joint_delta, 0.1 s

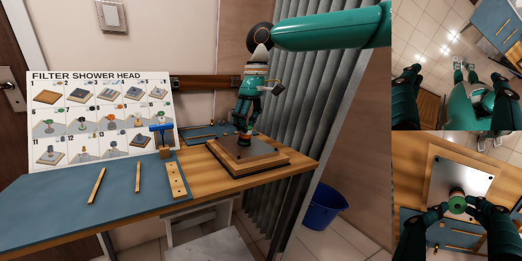R joints -17 85 25 114 87 -87 -60, 299 -502 106, 2 1 -100, 22 98 1, 29, tips 0 -23 145, 12 23 147, -12 23 147. L joints 120 78 -66 115 -53 101 -17, 342 184 389, 0 -7 -100, 4 -100 7, 126, tips 0 75 145, 12 -74 147, -12 -74 147. Torso joints 469. Base. Head -52 22. Camera 165 -73 257, 58 -73 -37, -78 -62 0

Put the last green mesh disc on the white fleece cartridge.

R499499500500500500500485t500504499i500496499m500497499 B500500500
